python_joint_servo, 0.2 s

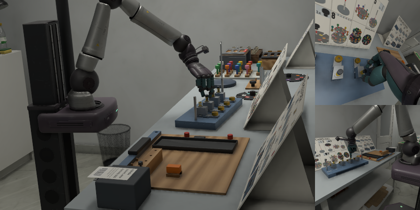R joints -37 24 -11 104 -46 49 102, 532 123 102, 4 -4 -100, 72 -69 6, 14, tips 15 27 124, 15 67 126, 6 44 72, -10 40 65, -21 39 58. Torso joints 578. Base. Camera 717 -1793 568, -19 95 -25, 98 18 -6
arm.servo_j([-0.651, 0.417, -0.200, 1.807, -0.811, 0.850, 1.774])
arm.gripper.move(0.014)
arm.move_thumb(0.015, 0.027, 0.124)
arm.move_index(0.015, 0.067, 0.126)
arm.move_middle(0.006, 0.044, 0.072)
arm.move_ring(-0.010, 0.040, 0.065)
arm.move_little(-0.021, 0.039, 0.058)
torso.move(0.578)
base.move(0.000, 0.000, 0.000)

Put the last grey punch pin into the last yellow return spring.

arm.servo_j([-0.639, 0.366, -0.201, 1.789, -0.778, 0.914, 1.726])
arm.move_thumb(0.015, 0.026, 0.124)
arm.move_index(0.015, 0.067, 0.125)
arm.move_middle(0.006, 0.044, 0.074)
arm.move_ring(-0.010, 0.040, 0.066)
arm.move_little(-0.021, 0.039, 0.059)
